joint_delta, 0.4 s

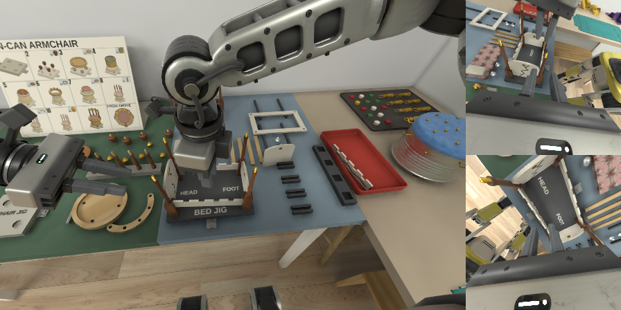R joints 112 11 -107 109 -73 72 19, 336 14 138, 0 0 -100, 95 -30 0, 22. L joints 86 85 -99 124 -38 50 -79, 324 170 161, 0 -87 -50, -100 1 -1, 26. Torso joints 374. Base. Head -6 49. Camera 117 -9 444, 66 -7 -75, -11 -99 0

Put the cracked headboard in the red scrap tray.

R525381481334580495872500 L502503502497503508499500 B500500500
